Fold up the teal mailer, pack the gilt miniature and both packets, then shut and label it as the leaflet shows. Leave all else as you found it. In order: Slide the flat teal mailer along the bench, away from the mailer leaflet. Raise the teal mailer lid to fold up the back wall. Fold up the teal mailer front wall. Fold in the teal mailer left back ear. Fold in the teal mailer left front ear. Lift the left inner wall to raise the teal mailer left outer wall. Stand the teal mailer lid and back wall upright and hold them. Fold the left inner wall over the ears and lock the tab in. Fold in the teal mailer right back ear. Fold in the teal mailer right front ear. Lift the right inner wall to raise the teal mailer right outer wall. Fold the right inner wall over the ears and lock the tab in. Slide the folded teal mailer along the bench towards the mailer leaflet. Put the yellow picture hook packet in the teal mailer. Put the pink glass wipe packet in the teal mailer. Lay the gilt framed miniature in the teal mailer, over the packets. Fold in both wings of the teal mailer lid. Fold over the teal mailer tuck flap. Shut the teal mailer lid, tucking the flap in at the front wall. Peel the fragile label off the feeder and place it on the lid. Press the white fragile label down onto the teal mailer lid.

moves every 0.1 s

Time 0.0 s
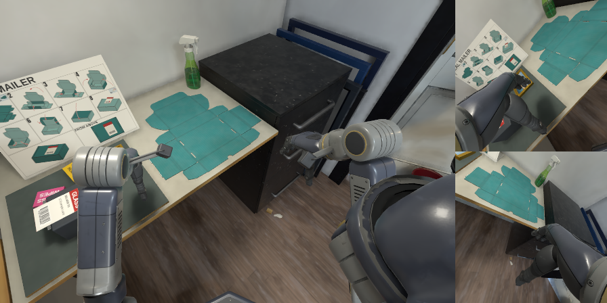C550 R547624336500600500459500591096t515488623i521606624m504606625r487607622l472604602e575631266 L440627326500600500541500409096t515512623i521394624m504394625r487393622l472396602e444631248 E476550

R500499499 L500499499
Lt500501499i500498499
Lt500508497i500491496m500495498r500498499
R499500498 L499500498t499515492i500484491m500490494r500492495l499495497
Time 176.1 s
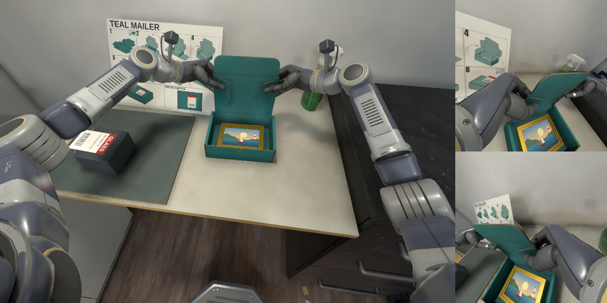C552 R529603387415552496497503600003t515535623i521553625m504553625r487553621l473551609e588599289 L495603390582552477475496403002t514465623i517448624m504448624r488447620l473450609e409579307 E508552

Ri499490496
Lt500487496i500509496m500504498l500501500
Lt499500500i499500500m500499500r500499500l500499500
Lt500501500i499498500m500498500r500498500l500497500
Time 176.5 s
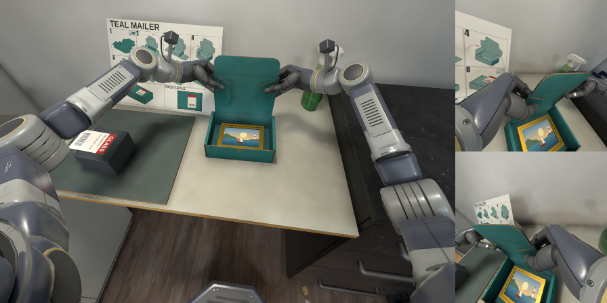C552 R529603387415552496497503600003t515535623i521552625m504552625r487552620l473550609e588599289 L495603390582552477476496403004t514467623i519448625m504448625r488448620l473450609e409579307 E508552

Lt499502500i498497500m500497500r500496500l499495500
Lt500503499i498496499m500496499r500495500l500495500
Lt500506500i499490500m500490500r500491501l500491500
Lt500505500i501490500m500492500r500491501l500488500
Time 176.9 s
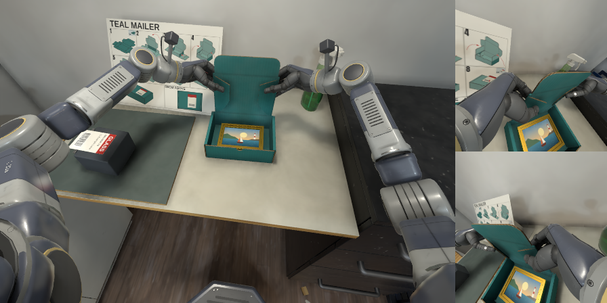C552 R529603387415552496497503600003t515535623i521552625m504552625r487552620l473550609e588599289 L495603390582552477475496403018t514473624i517441624m504440624r488440621l473442609e409579307 E508552

Lt501504501i503492501m500492501r500493501l500491500
Lt501502501m500496501r500496501l500493500
Li502499501l500496500
L501499499i502500500l500497500
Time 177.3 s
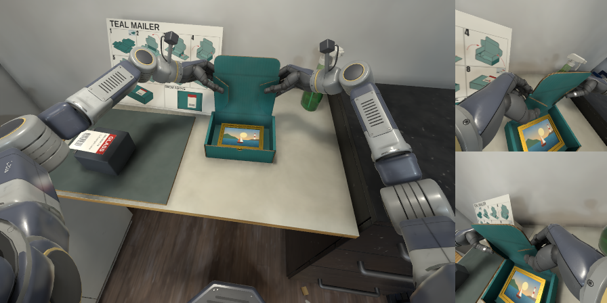C552 R529603387415552496497503600003t515535623i521552625m504552625r487552620l473550609e588599289 L495603390582552477475496403028t514478625i520435625m504435625r488435622l473433609e409579307 E508552

Lt501498500i501500500
Lt502497500
Rt500518494i499492497m500492496
Lt502496499
Lt502496499
